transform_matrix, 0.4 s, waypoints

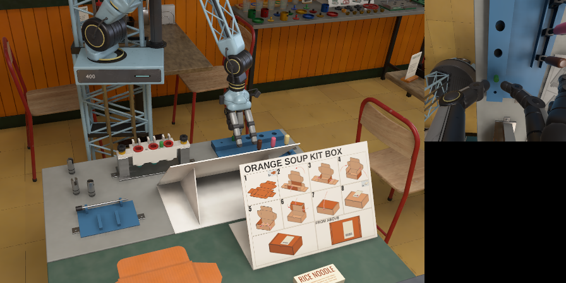R 363 500 880, -1 0 -100, 97 26 0, 22, tips 0 -23 176, 30 125 157, 0 21 178, -30 125 157. Base. Camera 1815 248 1786, -83 10 -55, 9 99 3
matrix: -0.258 0.966 -0.005 0.363 0.966 0.258 0.002 0.500 0.003 -0.004 -1.000 0.880; gripper: 0.022; thumb: 0.000 -0.023 0.176; index: 0.030 0.125 0.157; middle: 0.000 0.021 0.178; ring: -0.030 0.125 0.157
base: 0.000 0.000 0.000

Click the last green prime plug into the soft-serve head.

matrix: -0.258 0.966 -0.005 0.365 0.966 0.258 0.004 0.501 0.005 -0.004 -1.000 0.873; index: 0.030 0.124 0.157
